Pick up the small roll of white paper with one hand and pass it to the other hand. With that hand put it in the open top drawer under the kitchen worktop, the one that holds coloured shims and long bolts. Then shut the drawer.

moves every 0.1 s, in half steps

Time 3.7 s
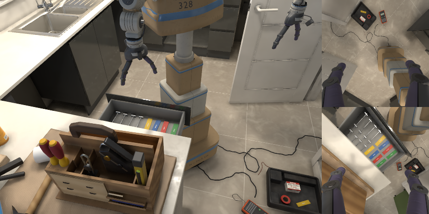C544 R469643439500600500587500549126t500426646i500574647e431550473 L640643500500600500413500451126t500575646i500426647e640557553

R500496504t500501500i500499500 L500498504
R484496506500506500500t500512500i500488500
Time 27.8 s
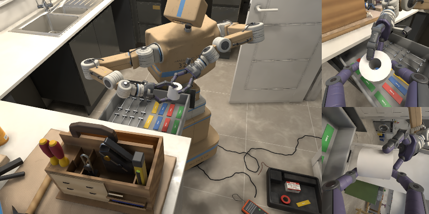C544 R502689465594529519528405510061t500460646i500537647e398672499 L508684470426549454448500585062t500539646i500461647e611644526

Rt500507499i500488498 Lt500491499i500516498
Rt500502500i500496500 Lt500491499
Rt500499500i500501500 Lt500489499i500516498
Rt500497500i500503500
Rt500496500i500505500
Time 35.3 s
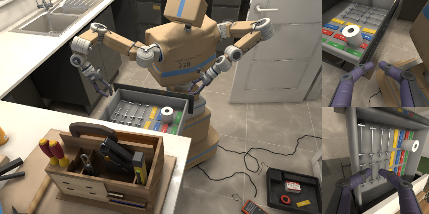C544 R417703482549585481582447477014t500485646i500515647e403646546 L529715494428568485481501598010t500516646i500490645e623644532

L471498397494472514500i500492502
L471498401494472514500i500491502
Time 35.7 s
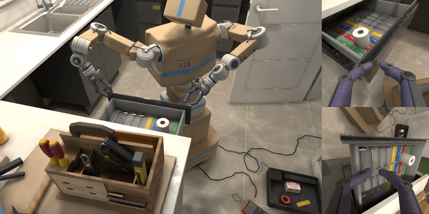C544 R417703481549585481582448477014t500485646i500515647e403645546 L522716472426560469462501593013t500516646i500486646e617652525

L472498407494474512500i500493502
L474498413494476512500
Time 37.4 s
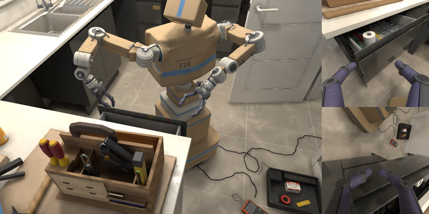C544 R416724479549585481582448477014t500485646i500515647e401652545 L523709459430551449441500581086t500552646i500449647e615656524

R489530466496502504500e485520472 L563462540506496494500
R487508458494504506500 L565464532506496492500
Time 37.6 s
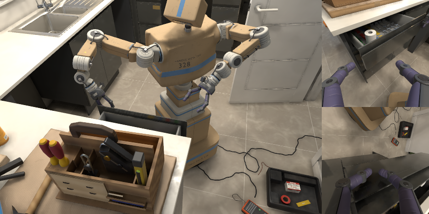C544 R415726475548585479582448477014t500485646i500515647e399654543 L530706462433554449440500580089t500553646i500447647e620651527

R487500454488506512500e492520484 L569462530508496492500
R489496450482508516500e494526498 L567464530508496492500
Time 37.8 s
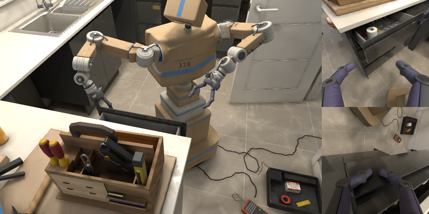C544 R413727471544586475584451477014t500485646i500515647e399656541 L537702465435557449439500579089t500553646i500447647e625647532

R486496440477512521500 L561468524506496492500
R486496438477512523500 L551472521506496494500
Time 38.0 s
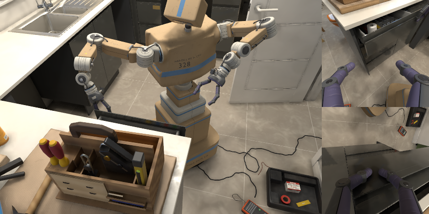C544 R412727464536587466587455477014t500485646i500515647e398659541 L543699467437559449437500578089t500553646i500447647e629643536

R486496438477512523500 L538480517504498496500
R486496442477512521500 L528484511502498496500
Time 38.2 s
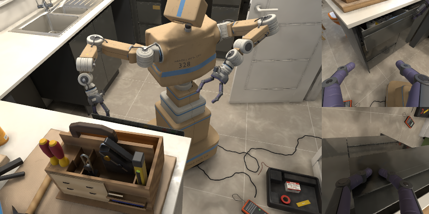C544 R410727457528586458589460477014t500485646i500515647e398660541 L547698469438560450437500577089t500553646i500447647e631641539

R487494446478512519500t500499500 L514492508
R489496454480510517500
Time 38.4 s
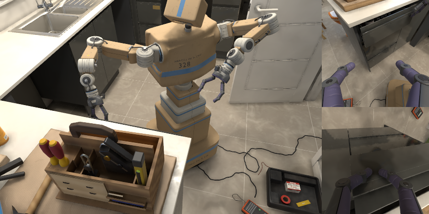C544 R408727451520585451590464476014t500485646i500515647e397662540 L548697469439561450436500577089t500553646i500447647e632640540

R491496458482508514500
R491498464486508514500
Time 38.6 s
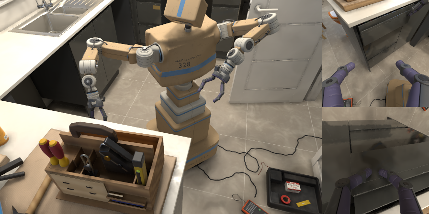C544 R407727447515583446591468475014t500484646i500515647e397664540 L548697469439561450436500577089t500553646i500447647e632640540

R493498468488506512500
R495498472488504510500
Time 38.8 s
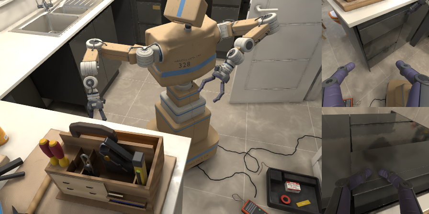C544 R406727443510581442592471475015t500484646i500515647e396665538 L548697469439561450437500577089t500553646i500447647e632640540

R495496476490504508500t500501500
R496496482492504508500
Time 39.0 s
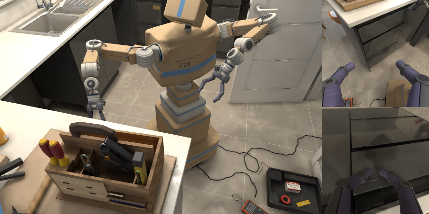C544 R406727441508580440593472475014t500484646i500515647e396666537 L548697469439561450437500577089t500553646i500447647e632640540

R498496492494504504500
R500496498
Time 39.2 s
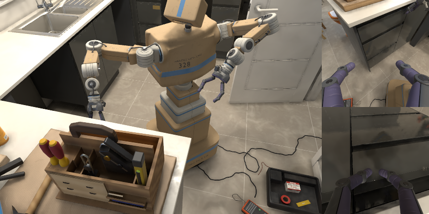C544 R405726439505578438593473474014t500485646i500515647e396666537 L548697469439561450437500577089t500553646i500447647e632640540

hold
hold
R503498524506498496500
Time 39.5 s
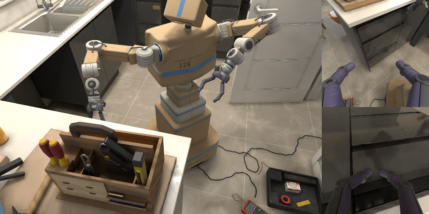C544 R405726439505578438593473474014t500485646i500515647e396667537 L548697469439561450437500577089t500553646i500447647e632640540

R503496550512494492500t500494500i500506500
R504492574518492486500t500482500i500518500e509486536
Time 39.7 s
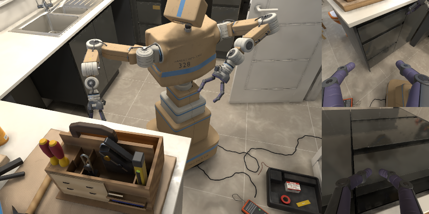C544 R405727442507580440592472474014t500485646i500515647e397665540 L548697469439561450437500577089t500553646i500447647e632640540

R506490588522490481500t500473500i500527500
R506488592524490481500
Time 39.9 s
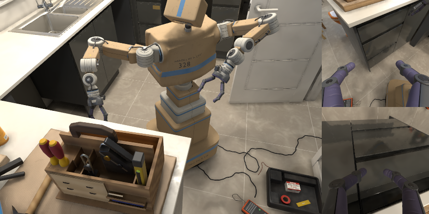C544 R406726453515584448591467475045t500468646i500530647e398664544 L548697469439561450437500577089t500553646i500447647e632639540

R506488586524490481500
R504488566520492485500
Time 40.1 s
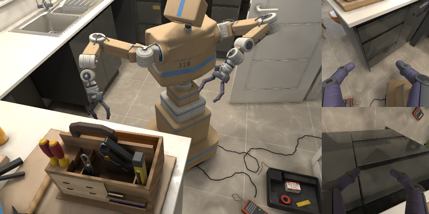C544 R407725462522586455590464475067t500458646i500541647e400660548 L548697469439561450437500577089t500553646i500447647e632640540

R503492548514494490500e504492506
R503494526
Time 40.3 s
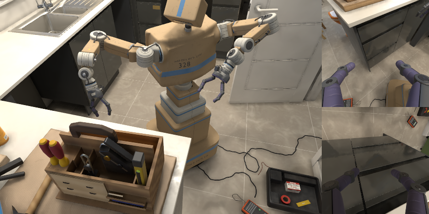C544 R408724467527588460589462475069t500457646i500542647e401659549 L548697469439561450437500577089t500553646i500447647e632640540

hold
hold
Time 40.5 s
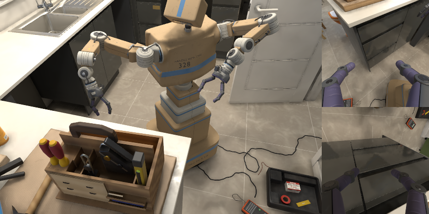C544 R408724468527588461589461475069t500457646i500542647e401659549 L548697469439561450437500577089t500553646i500447647e632640540

R500498502
hold
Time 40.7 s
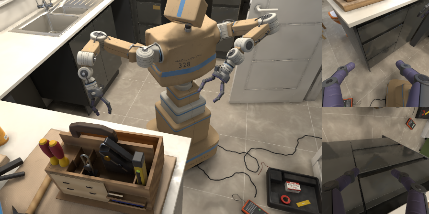C544 R408724468528588461589461475069t500457646i500542647e401659549 L548697469439561450437500577089t500553646i500447647e632640540

hold
hold
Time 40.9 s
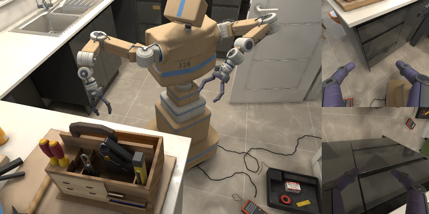C544 R408724468528588461589461475069t500457646i500542647e401659549 L548697469439561450437500577089t500553646i500447647e632640540

hold
hold
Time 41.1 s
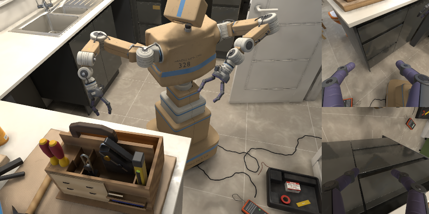C544 R408724468528588461589461475069t500457646i500542647e401659549 L548697469439561450437500577089t500553646i500447647e632640540

hold
hold
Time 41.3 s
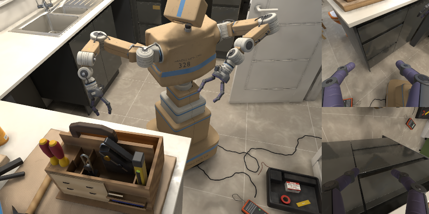C544 R408724468528588461589461475069t500457646i500542647e401659549 L548697469439561450437500577089t500553646i500447647e632640540

done
